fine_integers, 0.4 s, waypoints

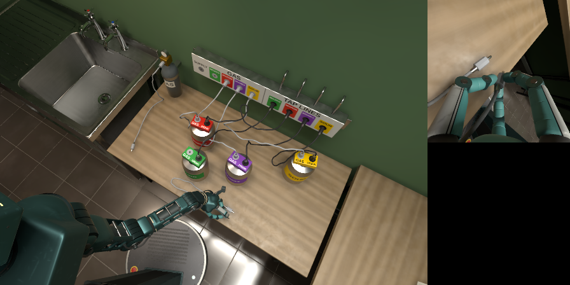R 247 -348 47, -32 -62 -72, -93 8 35, 12, tips 0 -12 149, 15 9 150, -12 7 150. Base. Camera 69 -350 1293, 40 6 -91, 11 -99 -2
24709,-34806,4727,17309,-16473,2694,1189,0,-1197,14901,1483,856,15026,-1181,682,15013,0,0,0

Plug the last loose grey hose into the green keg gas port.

26577,-33714,11911,17903,-17225,2441,4414,-100,2302,12102,-2802,-1535,10536,3103,-1909,9937,16,0,-5
